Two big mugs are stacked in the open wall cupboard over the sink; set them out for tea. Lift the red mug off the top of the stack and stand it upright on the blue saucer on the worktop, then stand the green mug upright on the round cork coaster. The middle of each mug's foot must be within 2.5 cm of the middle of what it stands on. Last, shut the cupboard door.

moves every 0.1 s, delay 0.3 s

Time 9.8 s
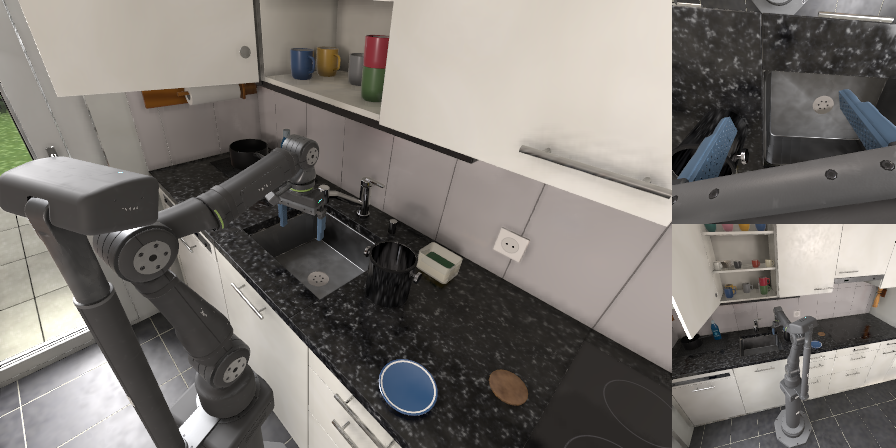C533 R483632442500600500413500548110

hold
R501498501499499499500
R502496503498497498500
R504492505496495496500
R507486508494492493500
R508481510493489491500
R509479511492487490500
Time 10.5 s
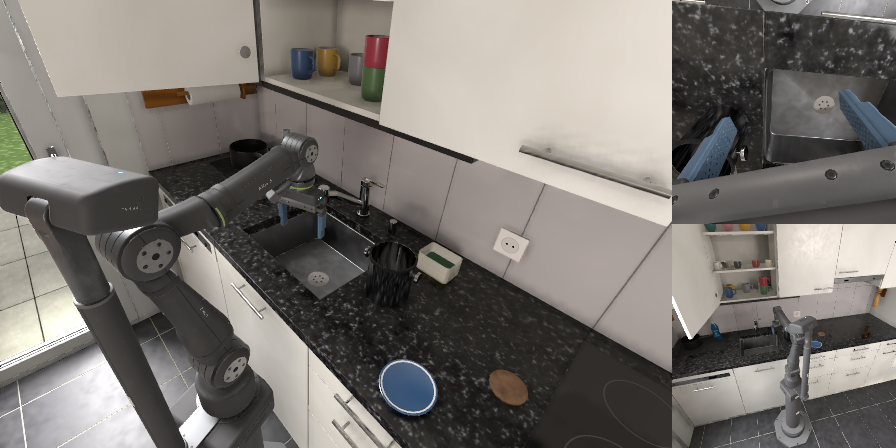C533 R484630444503600497411504545110

R509479512491487489500
R510478513491487488500
R509477512491487488500
R509477512491487489500
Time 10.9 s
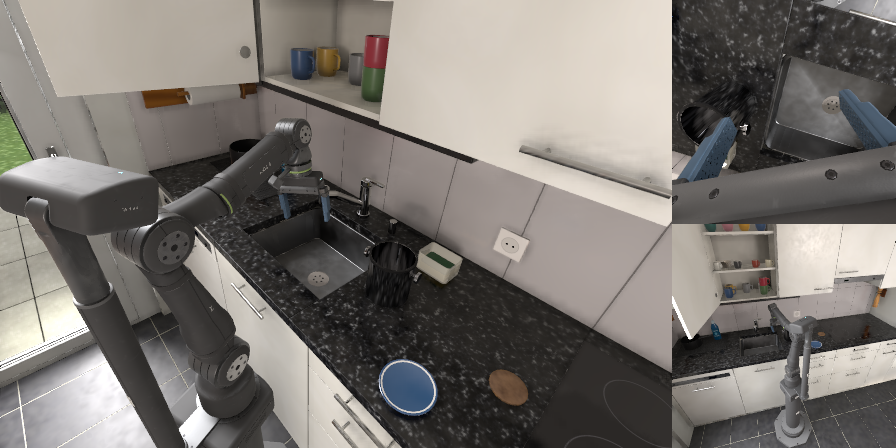C533 R487623448518598489406520529110

R508477512491487489500
R508477512491487489500
R508476513491487489500
R507475513491487489500
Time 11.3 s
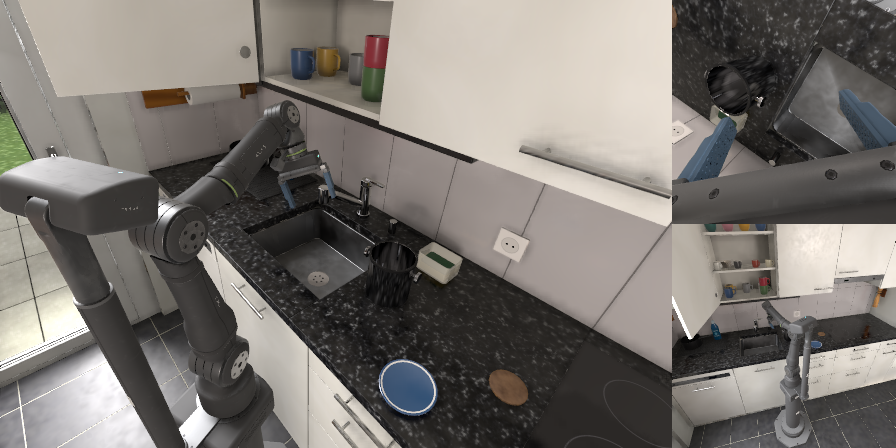C533 R491613453537591482408539507110

R506473514490487488500
R506473514490488488500
R505473514490488489500
R504471514489488489500
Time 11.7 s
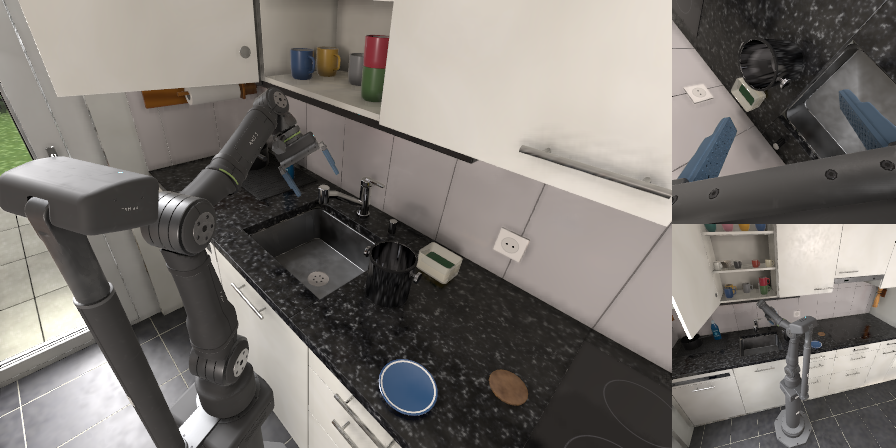C533 R494602459556580479417553483110

R504470515489489489500
R503470516489489489500
R502469515488489489500
R502468516488489489500
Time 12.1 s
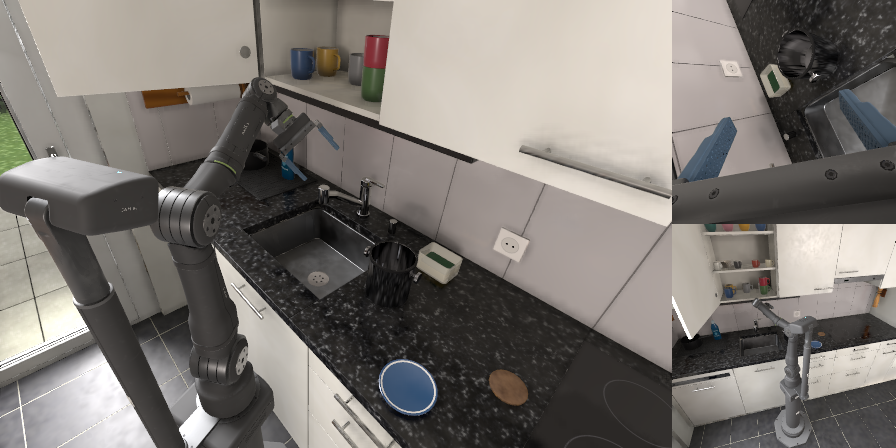C533 R496588466574564480434562457110

R502468517488489489500
R502467517488489489500
R501468518488489489500
R501468517487489489500
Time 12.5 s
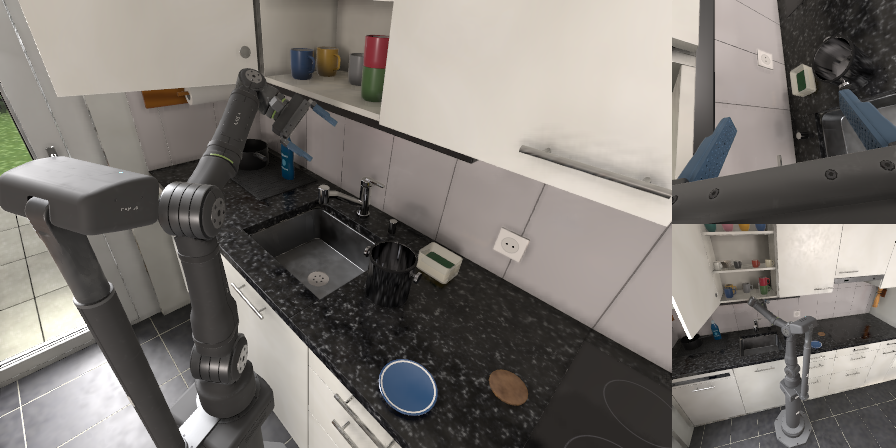C533 R496575472585550483451563440110

R501469518487489489500
R502468519487489489500
R502469519488489490500
R501469520488489489500
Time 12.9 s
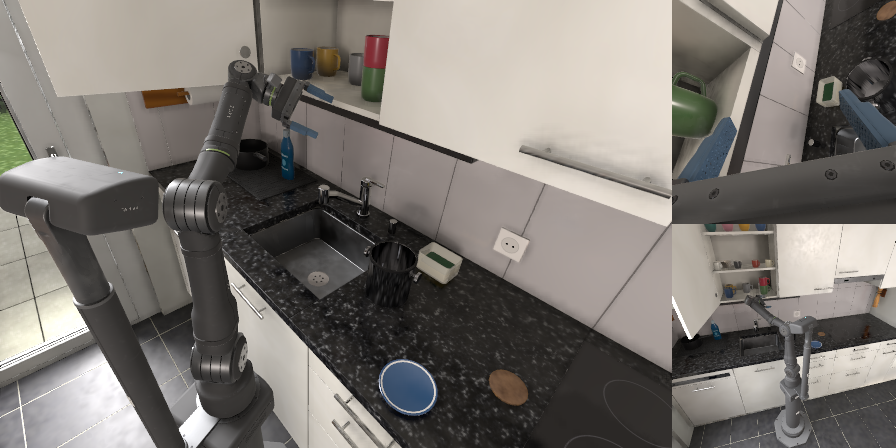C533 R497561480594532490473556422110

R501469519488490489500
R502469520487490489500
R502471520487489489500
R502472519488489489500
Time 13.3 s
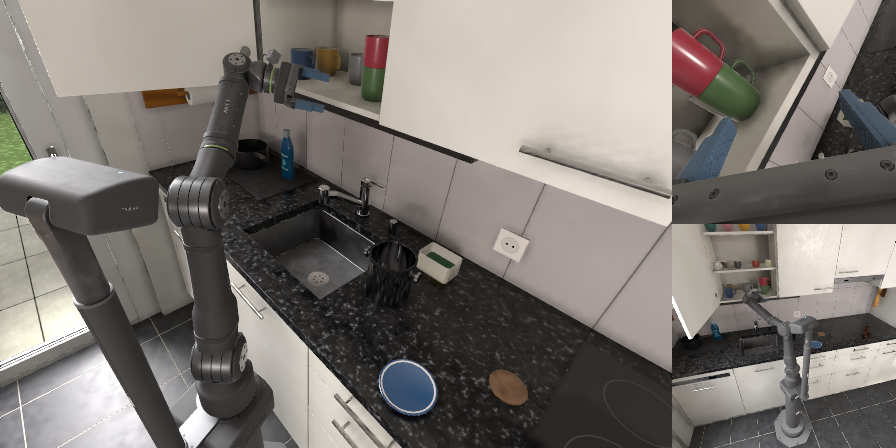C533 R497548488599516501494543410110

R503473518488490489500
R504474519488490489500
R504478516488490490500
R505482515489491490500
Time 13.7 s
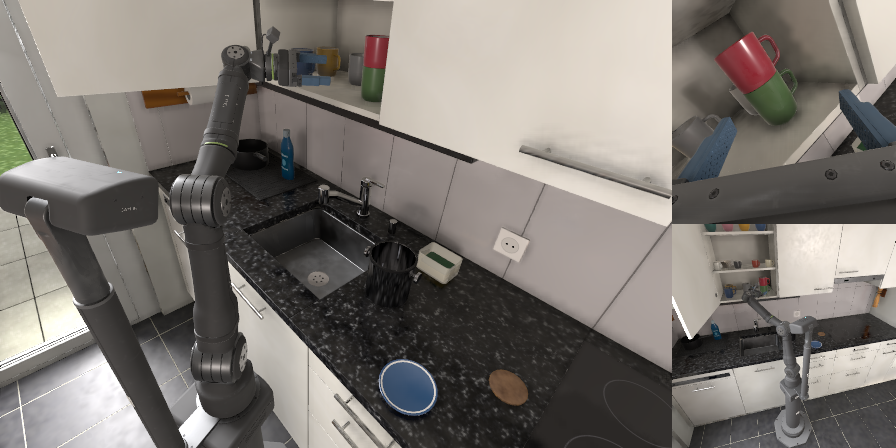C533 R498533498599499517517522404110

R505487511491493492500
R504493507494495495500
R502496503497497497500
hold
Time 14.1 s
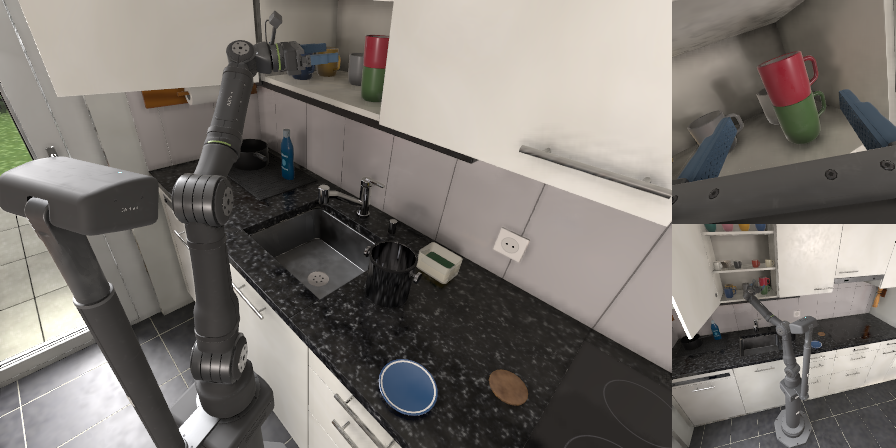C533 R500525504595489530531503405110

hold
R501500500
R506500501500500501500
R513500502
R524499505499500502500
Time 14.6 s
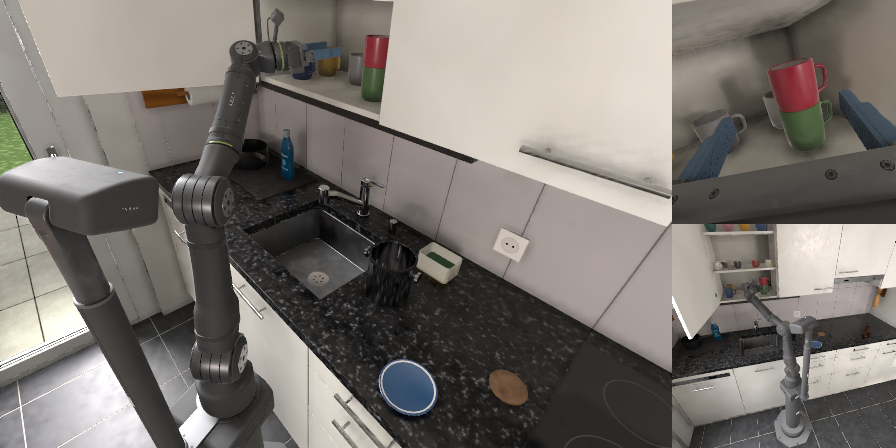C533 R500524505594488533533500406110

R533499507499500503500
R539500508499501504500
R540499507499501504500
R536499508499501503500
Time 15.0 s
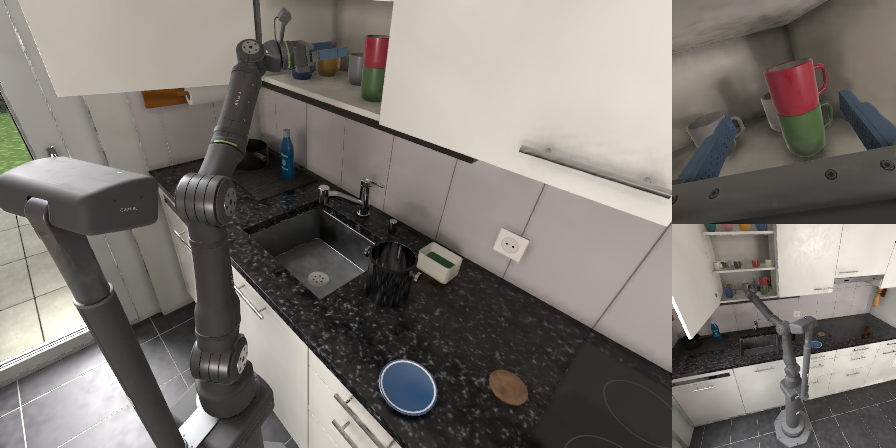C533 R506524506594490533533500406110

R531498506
R525500506500500501500
R519499504
R515500505
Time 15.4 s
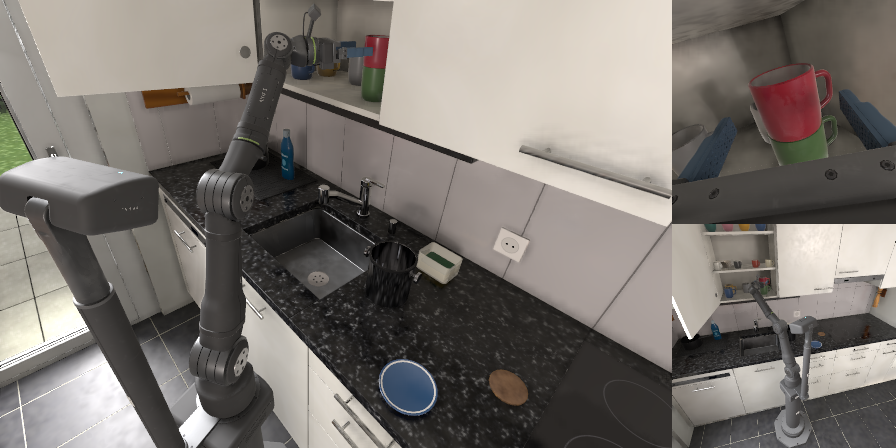C533 R522524510595495532532500405110

R512500504
R507499502
R502500501
hold
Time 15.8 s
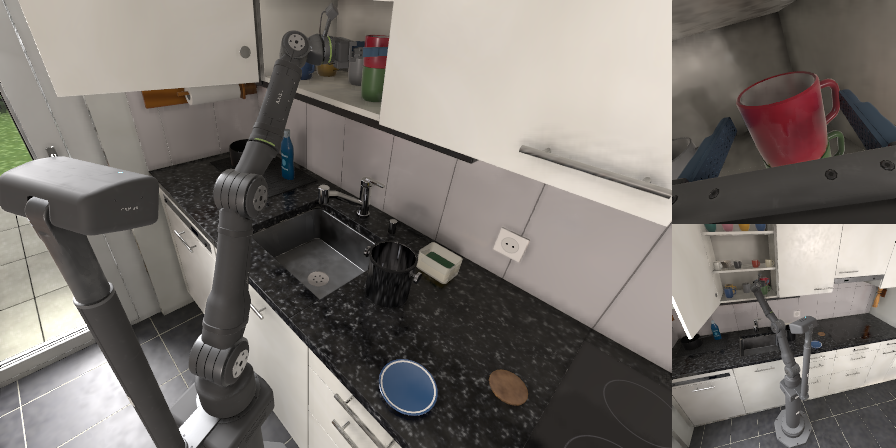C533 R532524513595496532532500405110

R500500499500500500460
R500500500500500500460
R500499500500500500460
hold
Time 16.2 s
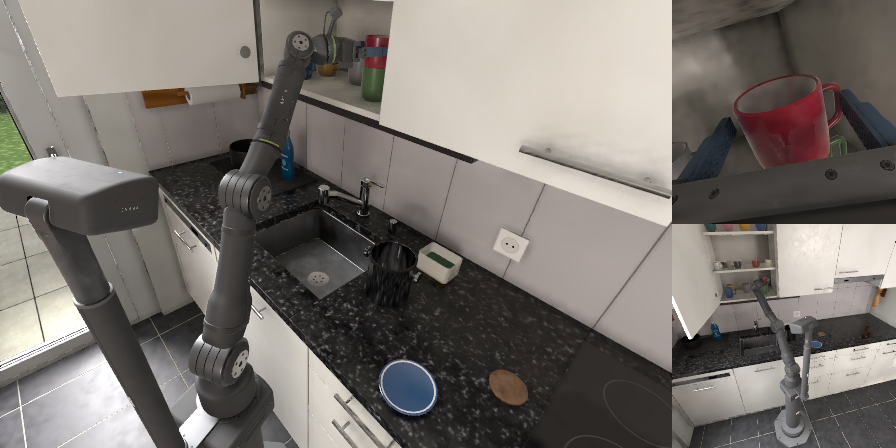C533 R533524513595496532532500405110

hold
R500501500500500500460
R500501500500500500490
R500501500500500500490
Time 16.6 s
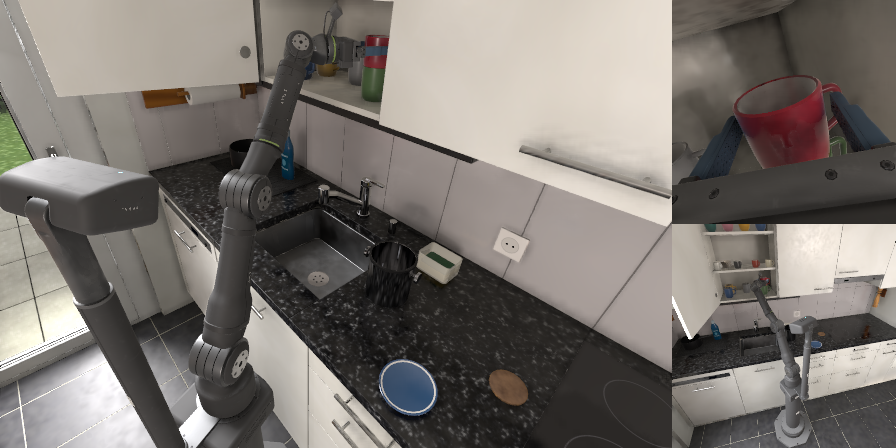C533 R533523513595496532532500405082

R500501500500500500490
hold
hold
hold
hold
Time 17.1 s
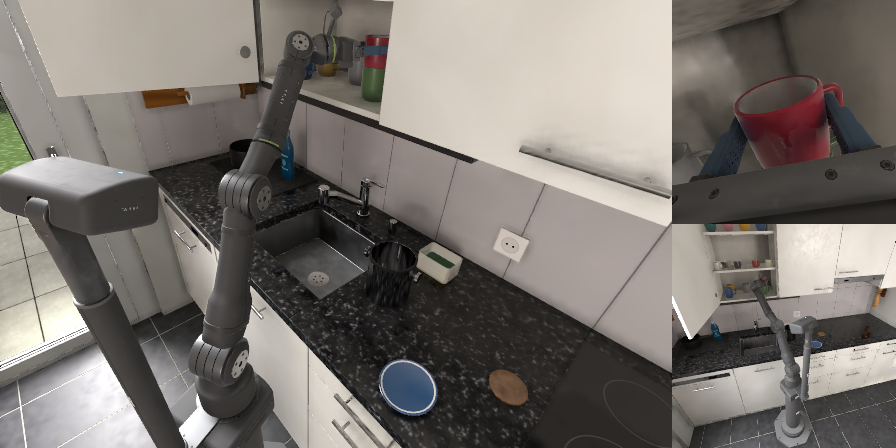C533 R533523513595496532532501405079

R500500501499499500500
R500499501499497501500
R500496501500494500500
R500494500500492500500
R500493499500494500500
R500496500500496500500
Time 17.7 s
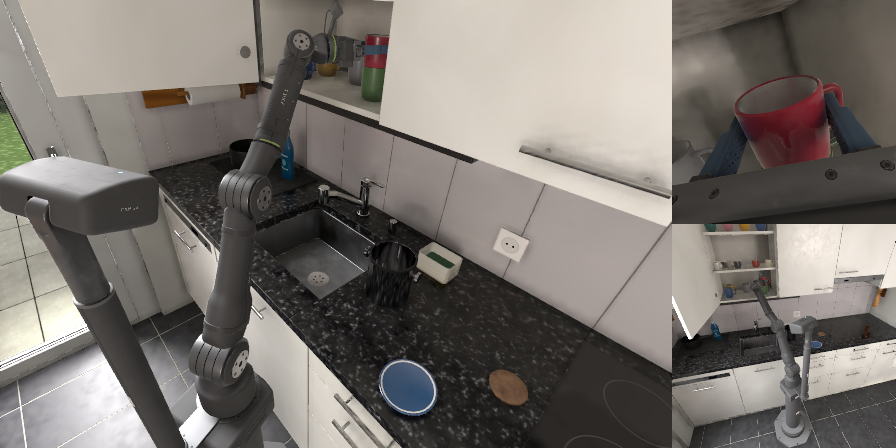C533 R533523514593497537537500407079

R499497500500498499500
R499497499500499499500
hold
hold
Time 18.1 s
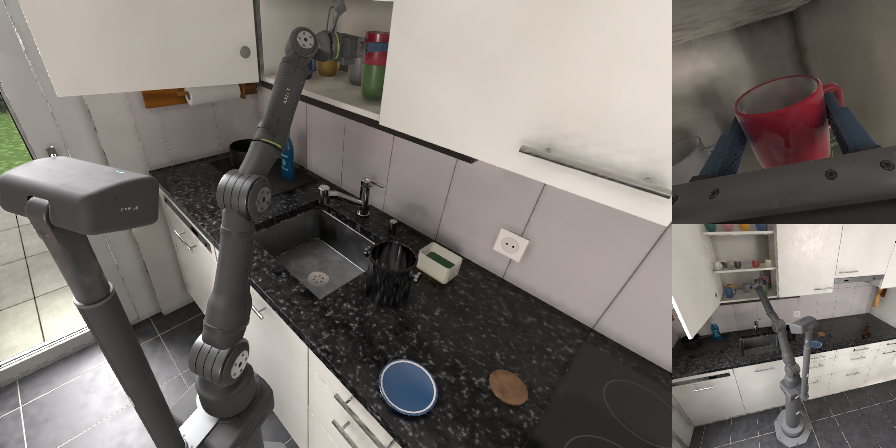C533 R533521514590497543543500410079

hold
hold
hold
hold
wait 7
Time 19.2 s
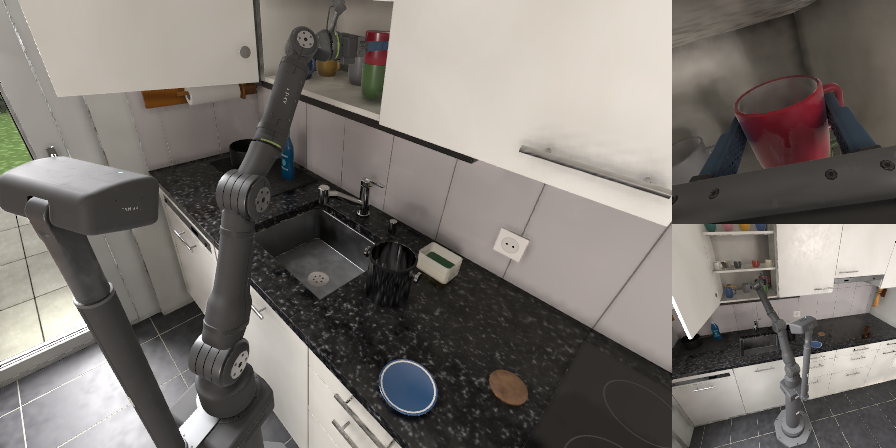C533 R533521513590497543543500410079

hold
hold
hold
hold
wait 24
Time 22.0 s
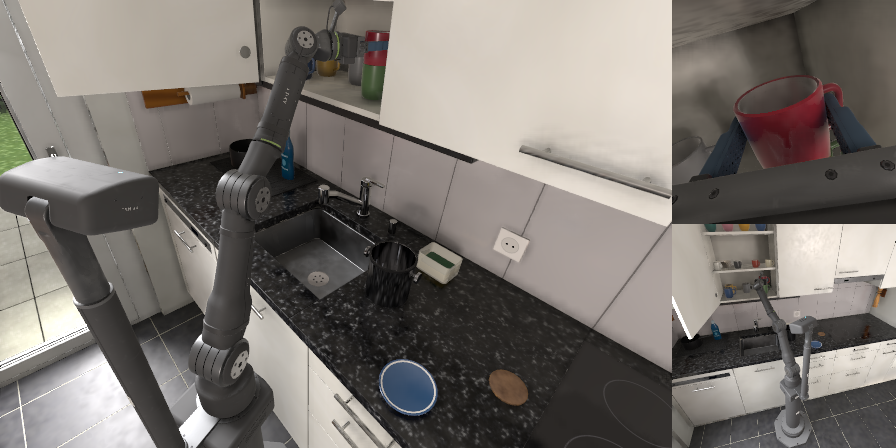C533 R533521513590497543543500410079

hold
hold
hold
hold
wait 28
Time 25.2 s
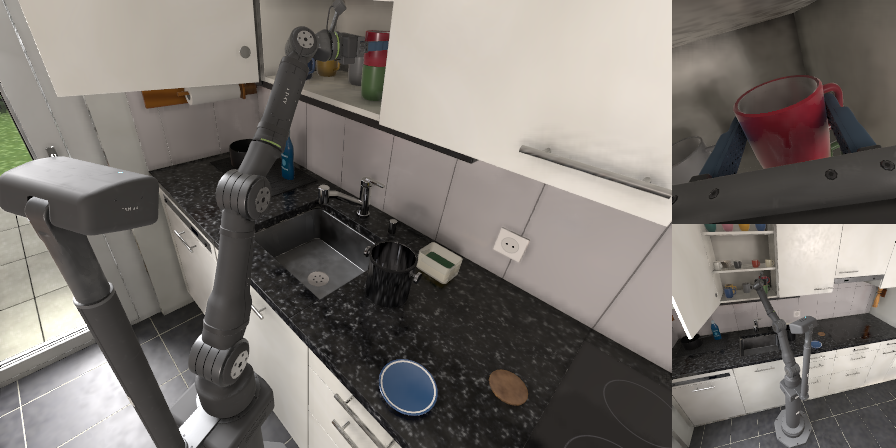C533 R533521513590497543543500410079

hold
hold
hold
hold
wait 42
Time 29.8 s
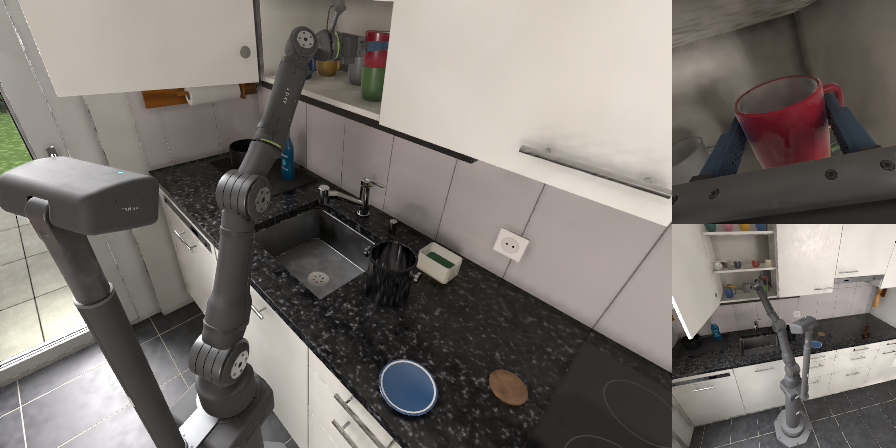C533 R533521513590497543543500410079

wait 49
R500498501500497500500
R500497501500495500500
R500497499500496500500
R500498500
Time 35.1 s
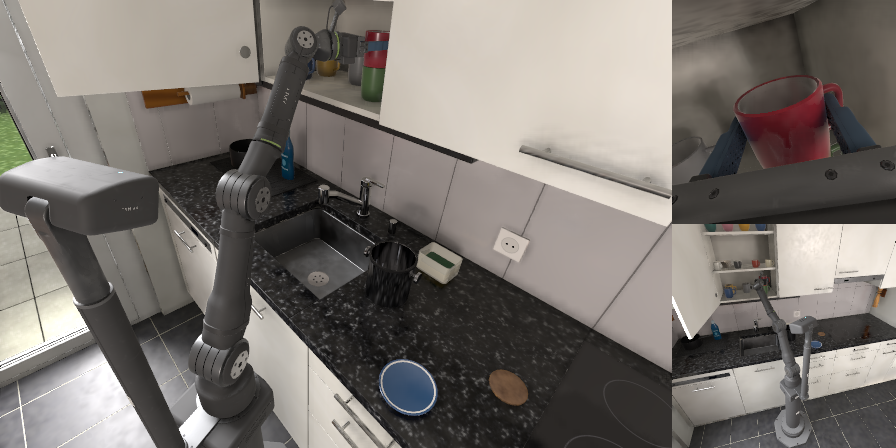C533 R533521514590497544544500410079

hold
hold
hold
hold
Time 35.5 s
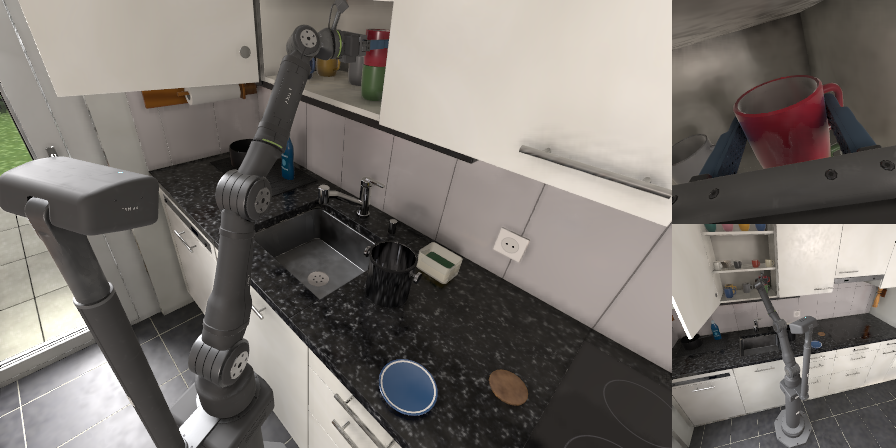C533 R533520514588497548548500412079

hold
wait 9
R500501501500498500500
R500499501500495500500
R500495501499491500500
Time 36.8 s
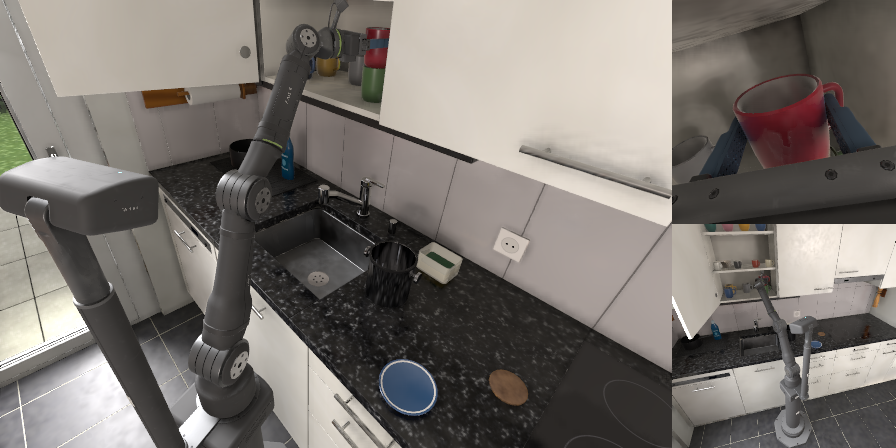C533 R533519513588497548548500412078

R499491500500488499500
R495490496501489499500
R489492492500493500500
R478496485500501500500
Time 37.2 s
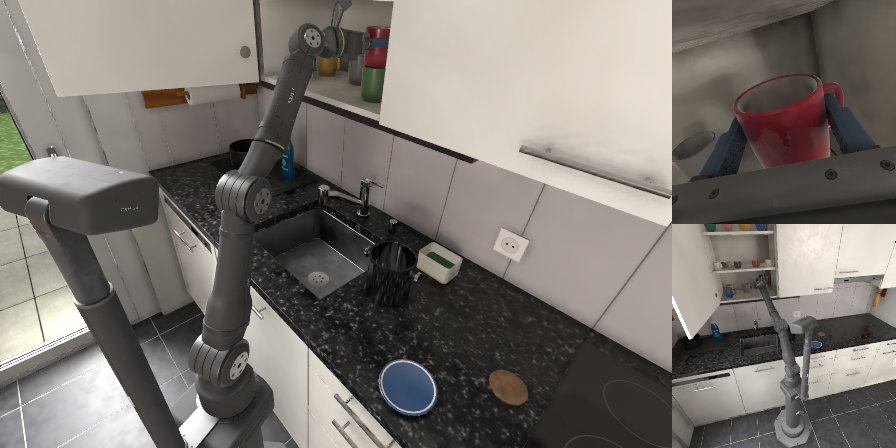C533 R533518514583497556556500417078

R467500476500507500500
R461506468500510500500
R466514466500511500500
R472521462500511500500
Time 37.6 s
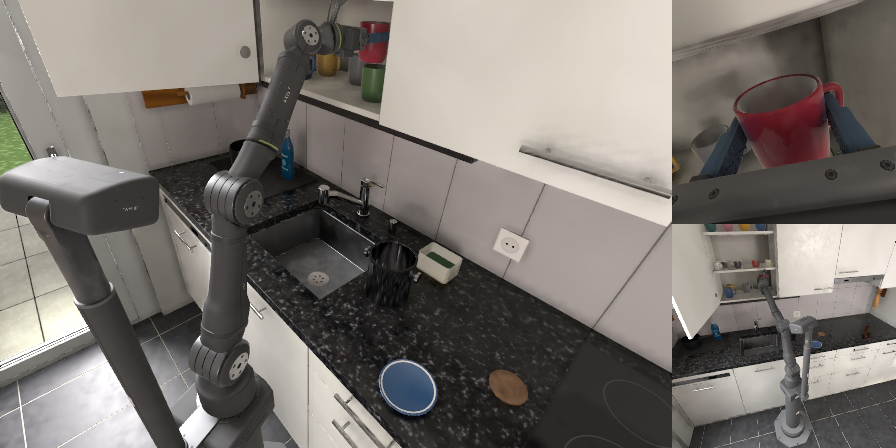C533 R524516507581496559559500419078

R481527458500512501500
R490530456500512501500
R497533456500512500500
R503534456499512500500
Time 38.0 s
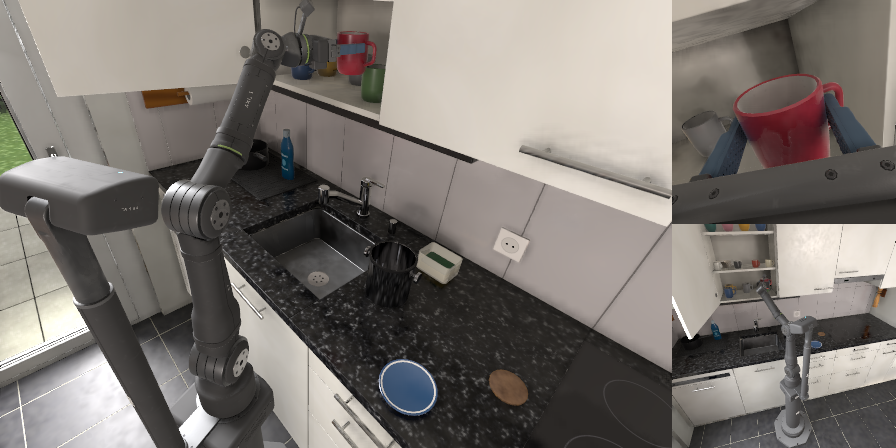C533 R512524490590496544544500410078

R506534459499512501500
R509537460500514501500
R512538463500515500500
R515540467500516500500
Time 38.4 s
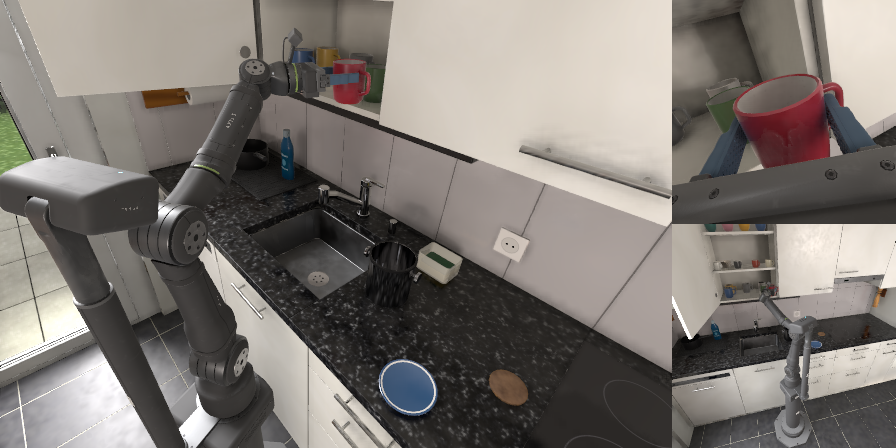C533 R513537474595495530530500405078

R518542470500517500500
R520544474500516501500
R521543475500514501500
R522543475500512501500
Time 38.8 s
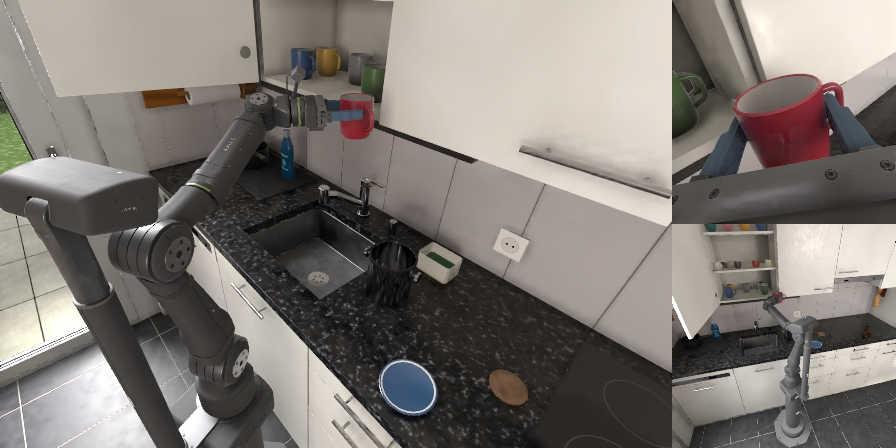C533 R518554458600495508508500400078

R522542474500510501500
R520541473500509501500
R519541471500509501500
R518540471500508500500
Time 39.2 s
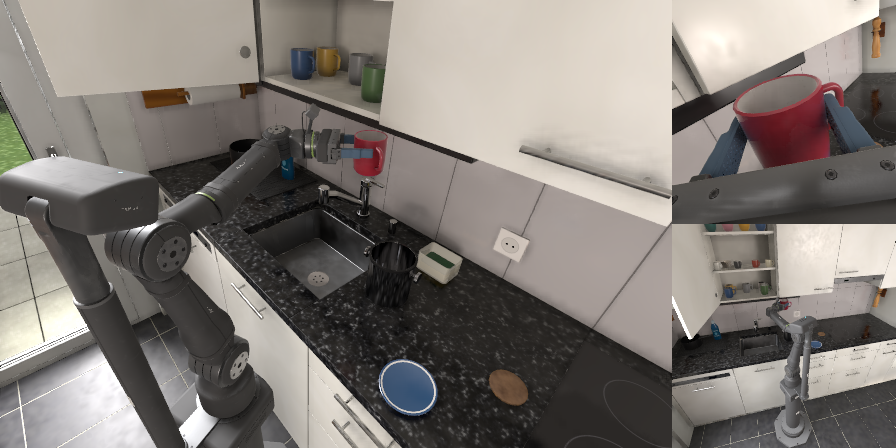C533 R529575446599496487487500401078

R517540469500507500500
R516540467500507501500
R515538466501506501500
R514538466501505500500
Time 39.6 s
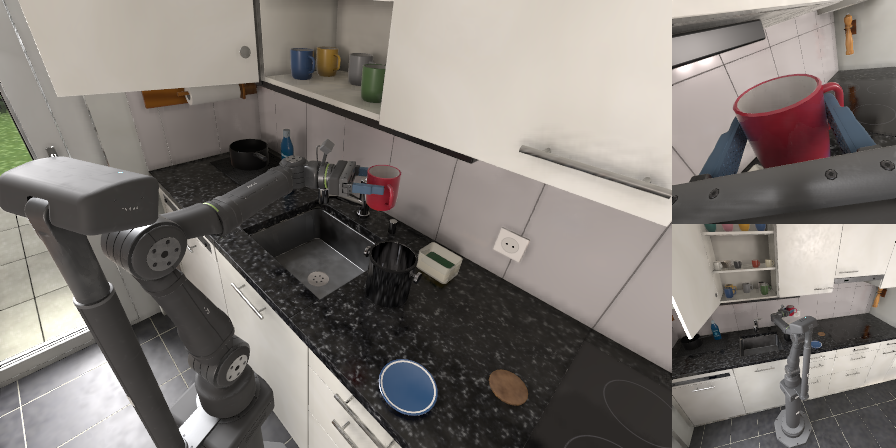C533 R537590435597496476476500403078

R512537465500505500500
R510536464500505501500
R509536463500505501500
R509536462500504500500
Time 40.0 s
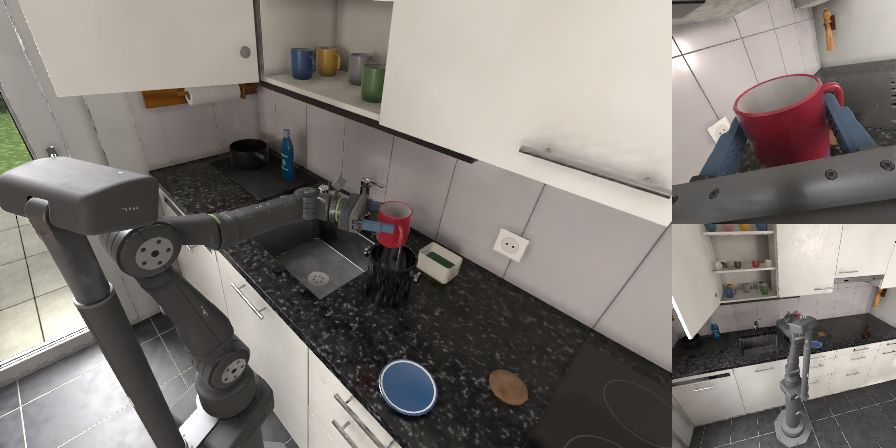C533 R544607420595496468468501405078

R508536462500504500500
R507535462500504500500
R507536462500504500500
R507536461500503500500
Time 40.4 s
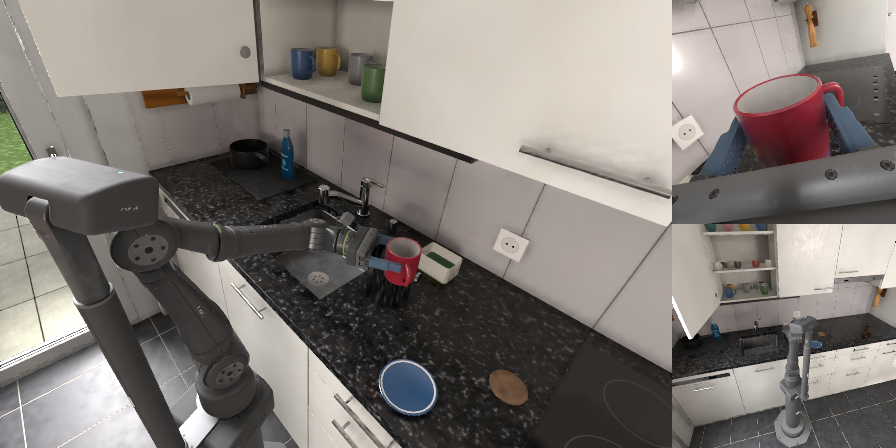C533 R548623404593496462462500407078

R506536463500503500500
R505537463500503500500
R505538465500504500500
R505540467
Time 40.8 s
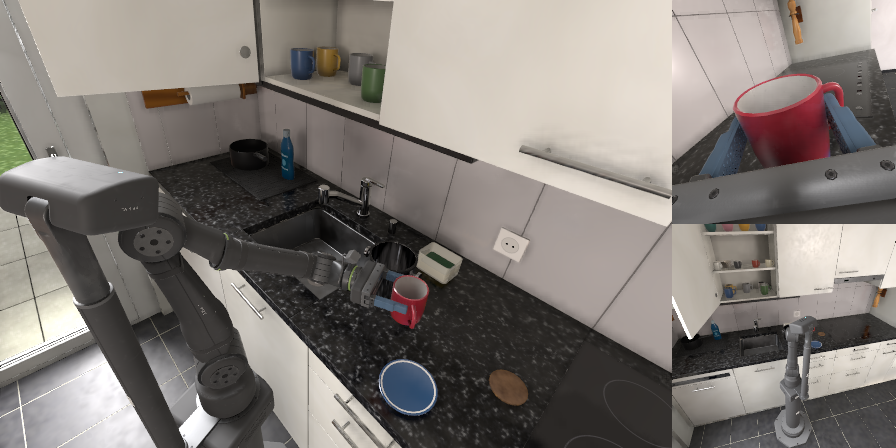C533 R552641385590496457457501410078

R505544470500503501500
R502543478
R501539487500502500500
R501529494
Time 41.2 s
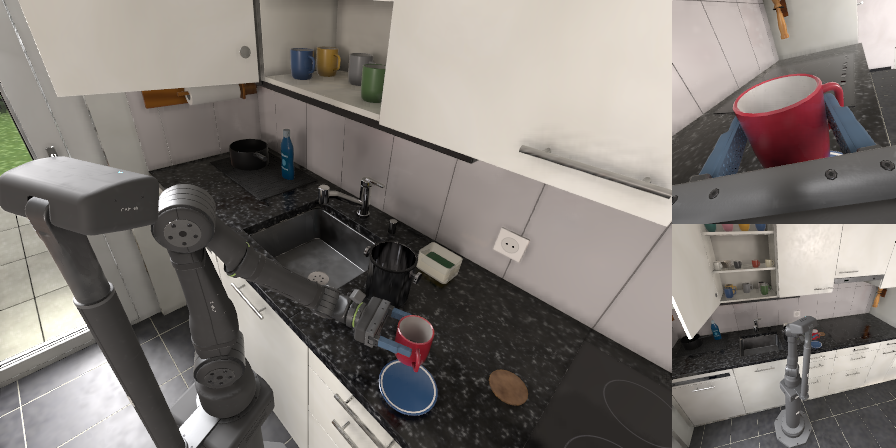C533 R555659370588497453453500412078

R501518498
R500508500
hold
hold
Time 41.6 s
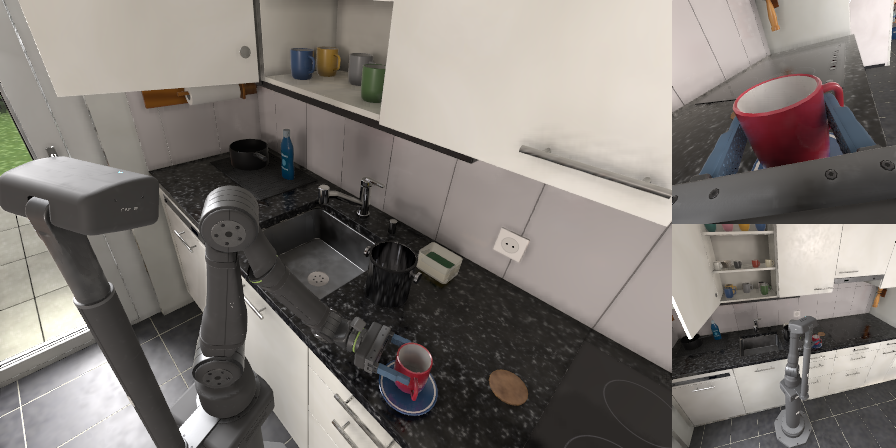C533 R555671367588497452452500412078

hold
R500501500
R500503500
R500505500499500500500
R500505500
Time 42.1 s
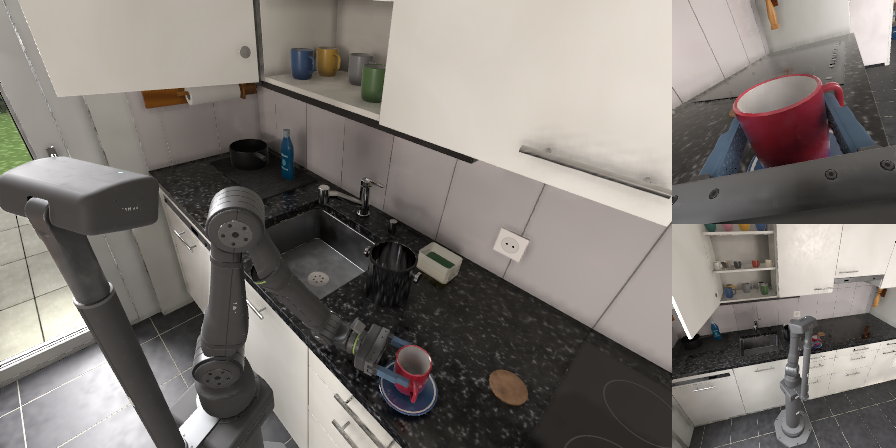C533 R555673367588497452452500412078

R500505500
R499505500
R500505500
R500500500
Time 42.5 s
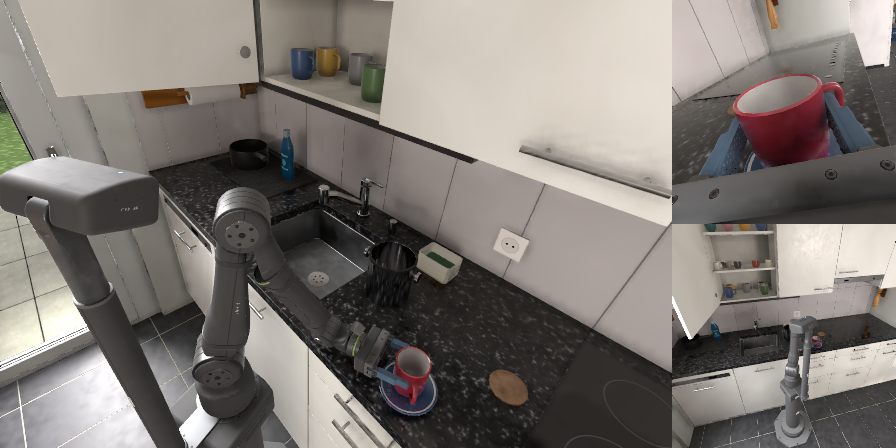C533 R555675367588496452452500412078

hold
hold
hold
hold
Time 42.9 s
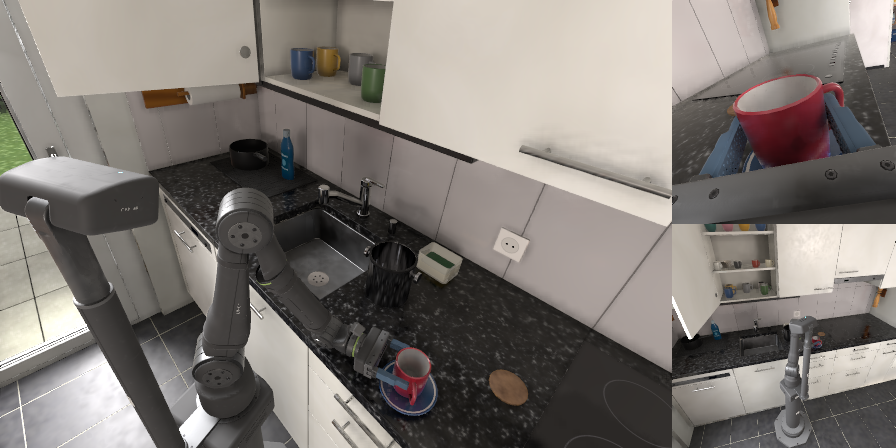C533 R555675367588496452452500412078

hold
R500500500500500500528
hold
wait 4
R499497500
